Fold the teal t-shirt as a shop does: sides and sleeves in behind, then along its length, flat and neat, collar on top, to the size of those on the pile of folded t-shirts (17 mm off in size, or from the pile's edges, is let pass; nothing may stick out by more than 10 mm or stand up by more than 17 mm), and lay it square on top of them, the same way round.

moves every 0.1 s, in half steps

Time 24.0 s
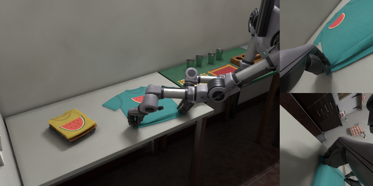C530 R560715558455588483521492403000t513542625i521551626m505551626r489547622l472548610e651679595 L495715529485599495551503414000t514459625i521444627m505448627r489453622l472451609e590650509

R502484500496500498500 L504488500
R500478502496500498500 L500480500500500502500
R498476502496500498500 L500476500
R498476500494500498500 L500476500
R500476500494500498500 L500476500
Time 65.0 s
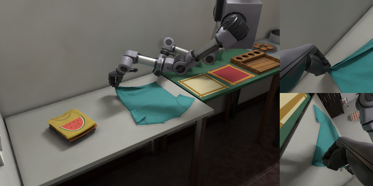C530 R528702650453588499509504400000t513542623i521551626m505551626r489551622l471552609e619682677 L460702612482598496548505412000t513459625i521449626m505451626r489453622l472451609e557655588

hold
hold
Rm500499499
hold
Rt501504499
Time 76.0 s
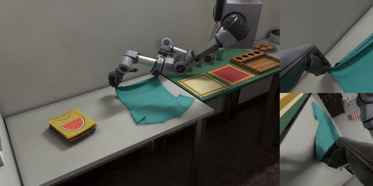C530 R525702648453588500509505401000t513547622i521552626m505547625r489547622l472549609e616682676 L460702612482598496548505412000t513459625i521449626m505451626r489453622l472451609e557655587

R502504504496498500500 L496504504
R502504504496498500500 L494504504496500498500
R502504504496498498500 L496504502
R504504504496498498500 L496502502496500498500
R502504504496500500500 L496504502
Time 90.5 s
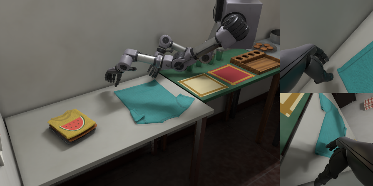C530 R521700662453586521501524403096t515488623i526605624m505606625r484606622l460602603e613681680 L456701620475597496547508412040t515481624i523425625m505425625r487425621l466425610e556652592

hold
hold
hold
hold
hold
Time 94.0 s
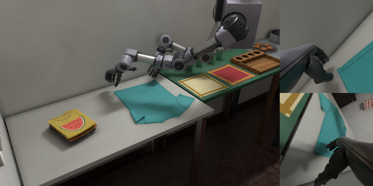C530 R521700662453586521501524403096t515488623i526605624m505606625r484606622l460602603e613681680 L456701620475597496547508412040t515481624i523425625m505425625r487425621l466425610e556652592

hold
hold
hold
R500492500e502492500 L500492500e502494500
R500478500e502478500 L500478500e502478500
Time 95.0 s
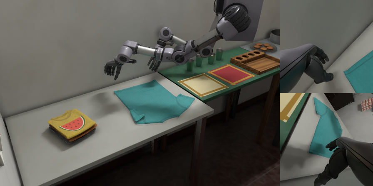C530 R521686662453586521501524403096t515488623i526605624m505606625r484606622l460602603e612670681 L456687619475597496547509412040t515481624i523425625m505425625r487425621l466425610e556641592

R498460500e502458500 L500460500e500458500
R500462500e502458498 L500462500e500458500
R500470500e506460498 L500470500e500458500
R500482500e506472500 L500484500e500472500
L500496500
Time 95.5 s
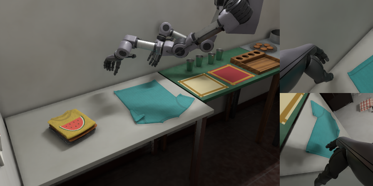C530 R521679662453586521501524403096t515488623i526605624m505606625r484606622l460602603e612660680 L455680620475597496547508412040t515481624i523425625m505425625r487425621l466425610e556630592

R502502500
hold
hold
hold
B500500501
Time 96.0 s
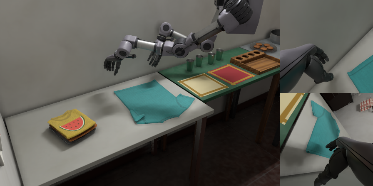C530 R521679662453586521501524403096t515488623i526605624m505606625r484606622l460602603e613660680 L456680620475597496547508412040t515481624i523425625m505425625r487425621l466425610e556630592

B502499508
B506497522
B510495538
B514494552
B517493564
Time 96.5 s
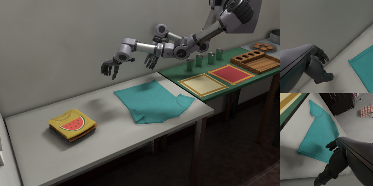C530 R513679650451586515513524404096t515488623i526605624m505606625r484606622l460602603e604660680 L453680600476597493558509419040t515481624i523425625m505425625r487425621l466425610e556630586

B520492571
B521491574
B520491573
B518492569
B516493561
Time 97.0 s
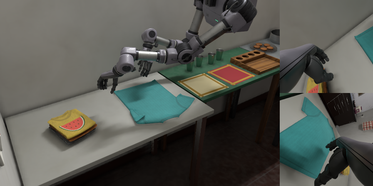C530 R500679622449586502537524410096t515488623i526605624m505606625r484606622l460602603e580660674 L455680559478597487577509436040t515481624i523425625m505425625r487425621l466425610e559631572

B513494549
B509496534
B505498518
hold
hold
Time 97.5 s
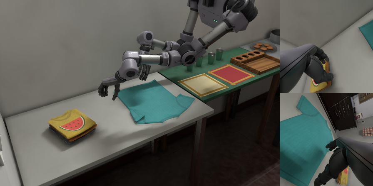C530 R498679612449586497545524414096t515488623i526605624m505606625r484606622l460602603e571660670 L458680545479597485582509443040t515481624i523425625m505425625r487425621l466425610e561630566

B500500500
hold
hold
hold
hold
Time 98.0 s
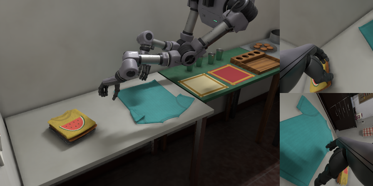C530 R498679612449586497545524414096t515488623i526605624m505606625r484606622l460602603e571660670 L458680545480597485582508443040t515481624i523425625m505425625r487425621l466425610e561630566

hold
hold
hold
hold
hold
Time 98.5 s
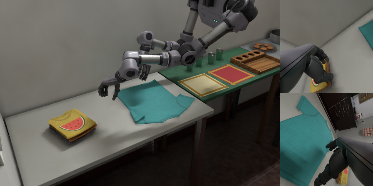C530 R498679612449586497545524414096t515488623i526605624m505606625r484606622l460602603e571660670 L458680545480597485582508443040t515481624i523425625m505425625r487425621l466425610e561630566

hold
hold
hold
hold
hold
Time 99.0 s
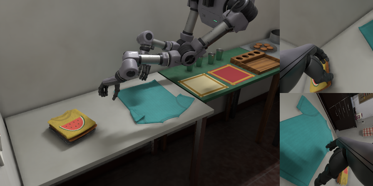C530 R498679612449586497545524414096t515488623i526605624m505606625r484606622l460602603e571660670 L458680545480597485582508443040t515481624i523425625m505425625r487425621l466425610e561630566

hold
hold
hold
hold
hold
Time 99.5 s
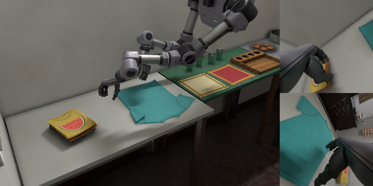C530 R498679612449586497545524414096t515488623i526605624m505606625r484606622l460602603e571660670 L458680545480597485582508443040t515481624i523425625m505425625r487425621l466425610e561630566

hold
hold
hold
hold
hold
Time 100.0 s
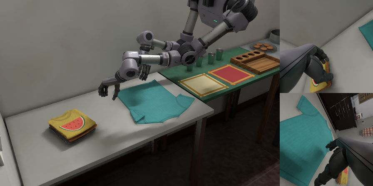C530 R498679612449586497545524414096t515488623i526605624m505606625r484606622l460602603e571660670 L458680545480597485582508443040t515481624i523425625m505425625r487425621l466425610e561630566

hold
hold
hold
hold
hold
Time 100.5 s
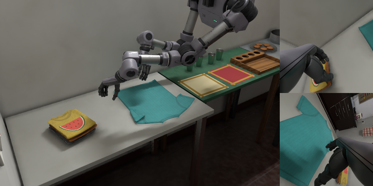C530 R498679612449586497545524414096t515488623i526605624m505606625r484606622l460602603e571660670 L458680545480597485582508443040t515481624i523425625m505425625r487425621l466425610e561630566

hold
hold
hold
hold
hold
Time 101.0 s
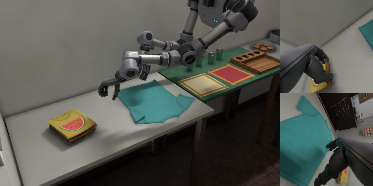C530 R498679612449586497545524414096t515488623i526605624m505606625r484606622l460602603e571660670 L458680545480597485582508443040t515481624i523425625m505425625r487425621l466425610e561630566

hold
hold
hold
hold
hold
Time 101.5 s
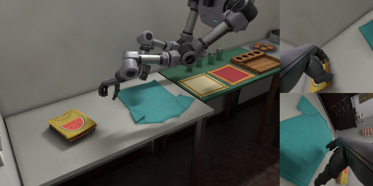C530 R498679612449586497545524414096t515488623i526605624m505606625r484606622l460602603e571660670 L458680545480597485582508443040t515481624i523425625m505425625r487425621l466425610e561630566

hold
R496502498498506498500t500506501i500499500m500499500r500499500 L518502499
R490504497498512494500t500509501i500496501m500495500r500495500l501497501 L536504500502500498500
R486508497495516492500t500512501i499493501m500492500r501492500l501495503 L550508501
R484508497495518492500t500511500i499491500m500490500r501490500l502493503 L552508501502500498500
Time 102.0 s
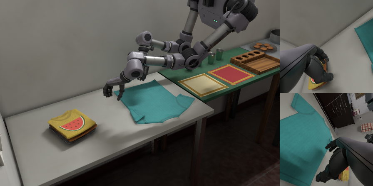C530 R496680612452588500538520410085t515499624i525599626m505600625r484600622l461598605e570659670 L466681545480597486582508443040t515481624i523425625m505425625r487425621l466425610e566636567

R482508497495520490500t500511500i499490500m500489500r501490500l501495503 L554510500504500496500
R482508495493520490500t500511500i499490500m500489500r501489500l501495502 L558512500
R480508495493522490500t500511500i499490500m500489500r501489500l501494502 L560512500504500496500
R480508495493524490500t500511500i499489500m500489500r501489500l502492502 L564516502
R480510495493524488500t500511500i499489500m500489500r501489500l502491502 L566518504502500496500
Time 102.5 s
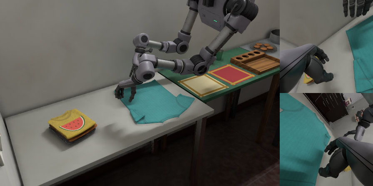C530 R491683611461592503521512403052t515516624i524582625m505583625r486582622l463587609e566658671 L482684546483598488582508444040t515481624i523425625m505425625r487425621l466425610e578647570

R478512493493524488500t500510500i499489500m500489500r501489500l502490501 L566520504504500494500
R476510496491526489500t500508500i499489500m500489500r501489500l502490500 L567520506504502494500
R476510496491526489500t500500499i500498500m500499500r500495500l502490500 L567522508504502496500
R476512496493528486500t501513497i499492499m500496499r500495500l502490500 L569524512504500496500
R476512496493528486500t500499500i500498500m500498500r500498500l500501500 L569526514504500494500
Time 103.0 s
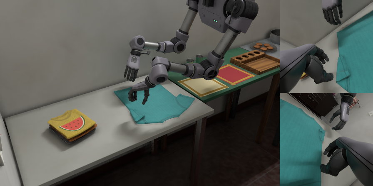C530 R485686609474596505498505400028t516528623i523570625m505572625r487570622l467572610e561657671 L500689548487599491582506443040t515481624i523425625m505425625r487425621l466425610e593655572

R476510494491528489500t500500501i500496500m500495500r500497500l500500499 L567526514504500494500
R474512496491528489500t500501500i500497499m500499500r500499500l501498500 L569532518504500494500
R476514496491528487500t501519495i499489497m500495498l501495500 L574538521504500494500
R474512496491530487500t500499500i500501500m500500501l500498500 L578542523506500494500
R474512496493528488500t500506499i500497500m500497500l500499500 L574542523
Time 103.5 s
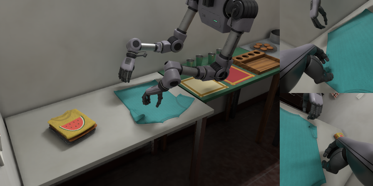C530 R479689608487599503473499404018t516533622i522565624m505568625r487569622l467570609e557655671 L519698553491599494582504444040t515481624i523425625m505425625r487425621l466425610e609660577

R476512496493528488500t499489503i500506502m500501501 L570542522504500496500
R476512496491528489500 L562542522504500494500
R476512496491528489500 L551540519504502494500
R476510496493526488500 L535534514504502496500
R476510496493526488500 L522530507504500496500
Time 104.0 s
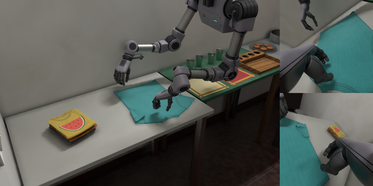C530 R473692607498600498450497414027t515526624i522568626m505568625r487569622l467570609e553653670 L532708558495600497582502443040t515481624i523425625m505425625r487425621l466425610e622662581

R478512497493524488500 L512526503
R480512497493524488500 L504522502502500498500
R480510497493522490500 L500518500
R480510497493522490500 L498516498
R482508499495520492500 L500514500
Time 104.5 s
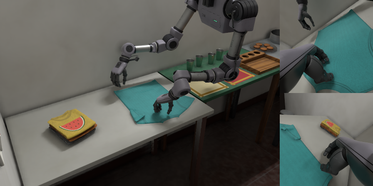C530 R468695606507599491433498426027t515526624i522568626m505568625r487569622l467570609e549651669 L533714558497600498582502443040t515481624i523425625m505425625r487425621l466425610e623662580

R484508499495518492500 L500512502
R486508499495516492500 L500510500
R488506497495516492500 L500508500
R492502499
hold
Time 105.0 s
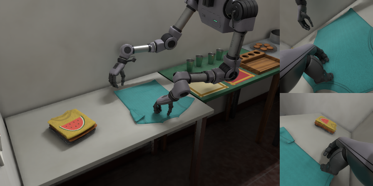C530 R465697605512598487425500434027t515526624i522568626m505568625r487569622l467570609e546649668 L533716558497600498582502443040t515481624i523425625m505425625r487425621l466425610e623662580

hold
hold
L500502500
L500504500
L502504496
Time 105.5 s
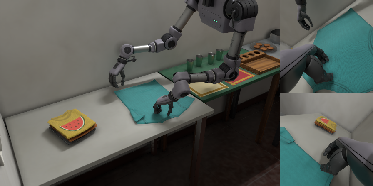C530 R465697605511599487425500434027t515526624i522568626m505568625r487569622l467570609e546649669 L533716558497600498582502443040t515481624i523425625m505425625r487425621l466425610e623662580

L505502490
L509502485
L509502485i500501500
L509502485
L511502483
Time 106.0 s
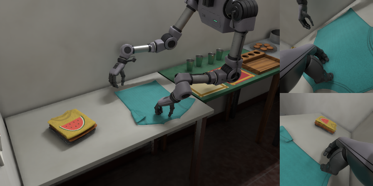C530 R465697605511599487425500434027t515526624i522568626m505568625r487569622l467570609e546649669 L535716555497600499582502443040t515480624i523425625m505425625r487425621l466425610e625663577

L511502481
L511502481t500501500
L511502479
L513502479
L513502481
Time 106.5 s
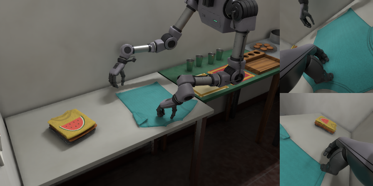C530 R465697605511599487425500434027t515526624i522568626m505568625r487569622l467570609e546649669 L538716550497600498582502443041t515481624i523425625m505425625r487425621l466425610e628663571

L513502481
L511502481i500502500
L511502481
L509502483
L509502485
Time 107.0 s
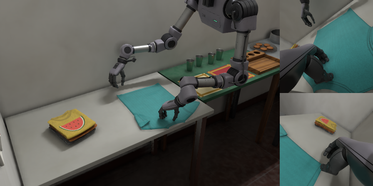C530 R465697605511599487425500434027t515526624i522568626m505568625r487569622l467570609e546649669 L540716545496600498582502443040t515481624i523426625m505425625r487425621l466425610e631662566

L509502487
L507502489
L504500494
L502500498
L500496500
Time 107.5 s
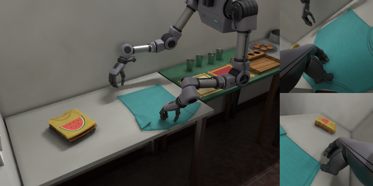C530 R465697605511599487425500434027t515526624i522568626m505568625r487569622l467570609e546649669 L541716543497600499582502443040t515481624i523426625m505425625r487425621l466425610e633662564

L500490500
L500484500i500499500
L500482500
L498478498502494500500
L496474498504488500500
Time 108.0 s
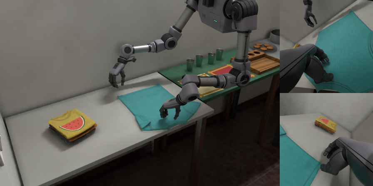C530 R465697605511599487425500434027t515526624i522568626m505568625r487569622l467570609e546649669 L541711543497600499584502446041t515481624i523426626m505425625r487425621l466425610e633662563

L494472498506484502500
L488472499508482501500
L480470499508480501500
L474468498508478499500
L470466500508478499500
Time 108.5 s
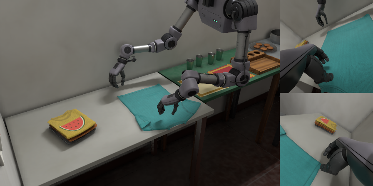C530 R465697605511599487425500434027t515526624i522568626m505568625r487569622l467570609e546649669 L537703543496600505592506461041t515481624i523426626m505425625r487425621l466425610e633662563

L468468498506480502500
L466468498506482502500
L468470498506484502500
L468472498506486502500
L474478500504488500500
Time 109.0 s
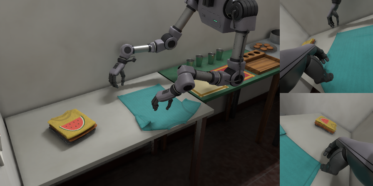C530 R465697605511599487425500434027t515526624i522568626m505568625r487569622l467570609e546649669 L528696543494599510597509476041t515481624i523426626m505425625r487425621l466425610e626662565

L484486499502492500500
L494494500
L500500500
hold
R498502500 L498502500
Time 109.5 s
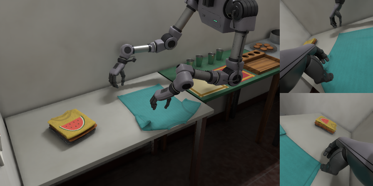C530 R465697605511599487425500434027t515526624i522568626m505568625r487569622l467570609e546649669 L527694543493599510597509478041t515481624i523426626m505425625r487425621l466425610e624662566

R500506498 L492504495500506500500
R500512496500502500500 L483508491498512500500
R500518494 L477510487496516500500
R500518496500502502500 L475512488496518502500
R500520496 L473514486494520502500
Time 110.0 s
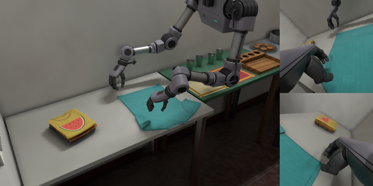C530 R465700605511599487424500435027t515526624i522568626m505568625r487569622l467570609e546649668 L522697540494599509594509466041t515481624i523426626m505425625r487425621l466425610e619661562

R500522494500502500500 L473516486494522502500
R500522494500504500500 L473518486494522500500
R500522496 L475518486494524500500
R502524496502502500500 L475518488494524502500
R500522496502502502500 L477518487494526502500
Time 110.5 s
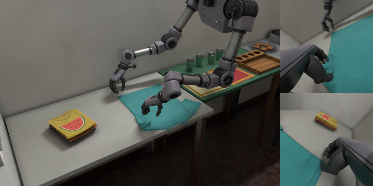C530 R465706603511599488422500437027t515526624i522568626m505568625r487569622l467570609e546649666 L515702537494600505584508447041t515481624i523426626m505425625r487425621l466425610e609659557

R500520496500504502500 L479518489494526502500
R500520498 L481520489494524500500
R500520500500502500500 L486522493494520500500
R498518500500502500500 L488520495496516502500
R500518500 L490520495498510500500
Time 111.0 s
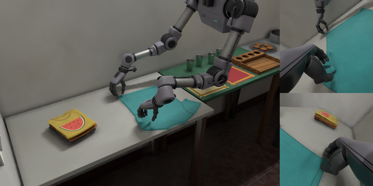C530 R465711603510599487421500439027t515526624i522568626m505568625r487569622l467570609e546649665 L511707534494600502573506432041t515481624i523426626m505425625r487425621l466425610e600655553

R500516500 L491520493
R500514500 L492520495
R500512500 L494520496
R502512500 L494518496
R500510500 L496514496
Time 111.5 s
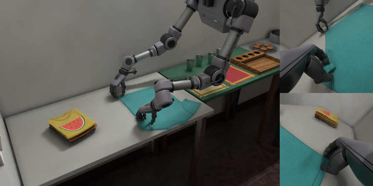C530 R465715603510599487421500439027t515526624i522568626m505568625r487569622l467570609e545648665 L509712533494600501572505431041t515481624i523426626m505425625r487425621l466425610e596654552

R498508500 L498514498
R500508500 L498514500
hold
L500502500
R502504502
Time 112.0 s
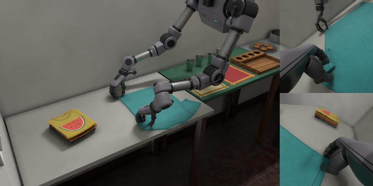C530 R465716603509599487421500439028t515525624i522568626m505568625r487569622l467570609e545648665 L509714533494600501572505431041t515481624i523426626m505425625r487425621l466425610e595653552

hold
Rt500503500i500498500m500499501r500498500l500498500 Lt500498500i500502500m500501500r500501500l500501500
R506504504t500506500i499494500m500496501r500495500l501495500 L502500502t500495500i499505500m500505500r500505500l501504500
R511504507 L504500504
R513506509t500505500i499494500m500494500r500495500l501495500 Lt500495500i499506500m500505500r500504500l501504500
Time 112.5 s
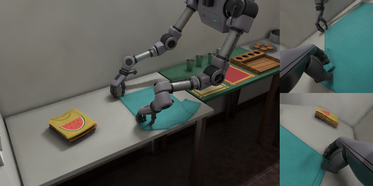C530 R466716603509599487421499439018t515530624i522563626m505564626r488564622l468565609e546649665 L509714533494600501572505431032t515477624i523430626m505430625r487430621l467429610e596654553

R511506509t500504500i499494500m500494500r500495500l501495500 L504500504t500496500i499506500m500505500r500504500l501505500
R509506507t500504500i499494500m500495500r500495500l501495500 L502500502t500496500i499506500m500505500r500504500l501505500
R509506507t500504500i499494500m500495500r500495500l501495500 Lt500496500i499506500m500505500r500504500l501505500
R508506505t500504500i499493499m500495500r500495500l501495500 Lt500496500i499506500m500505500r500504500l501506500
Rt500504500i499493499m500495500r500495500l501495500 Lt500496500i499506500m500505500r500504500l501506500
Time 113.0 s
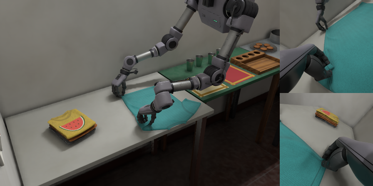C530 R467716604509599487421499439003t515536624i521554626m505556625r488557622l470557609e548650666 L509714534494600501572505431018t515471624i522440626m505437625r488435621l469437610e596654553

Rt500504500i499493499m500495500r500495500l501495500 Lt500496500i499506500m500505500r500504500l501506500
Rt500505500m500495500r500495500l501494500 Lt500496500i499506500m500505500r500504500l501506500
Rt500506500i499494499m500495500r500495500l501494500 Lt500495500i499507500m500505500r500504500l501506500
Rt500502499m500494499r500494500l501495500 Lt500495500i499507499m500505500r500504500l501506500
Rm500494499 Lt500495500i499507498m500505500r500504500l501506500
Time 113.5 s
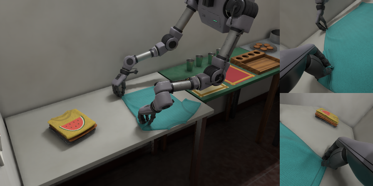C530 R467715604509599487421499439001t515535626i521550626m505551626r489549622l471549610e548650666 L509714533494600501572505431003t515465625i521449626m505445625r488442621l470446610e596654553

Rt501514496i499493498m500497498 Lt500495500m500505500r500504500l501507499
Rt503530488i499487494m500494496 Lt500494500m500505500r500505500
Rt505543479i498479490m500491494 Lt500493499m500506500r500505500
R504506502t506545476i498476488m500489494 Lt500495498i500502499m500502499r500505500
Lt502480493i499511496m500506497r501507500
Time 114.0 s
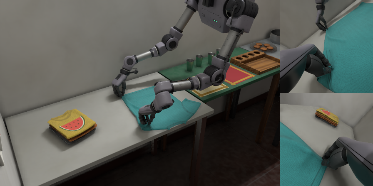C530 R467716604509599487421500439000t515538625i521551626m505552625r489547622l472549610e548650666 L509714534494600501572505431000t515463625i521448626m505449626r489449622l472452609e596654553

Lt504466484i498519492m500509494
Rm500488494 Lt506457476i498525488m500512493
Lr500501500
Rt507542476
hold
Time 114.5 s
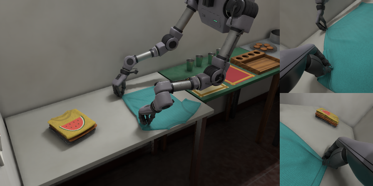C530 R467716604509599487421500439000t513539625i521551626m505552626r489547622l472549610e548650666 L509714534494600501572505431000t514462625i521449626m505450625r489453622l472452609e596654553

hold
hold
Lt507457476
hold
hold
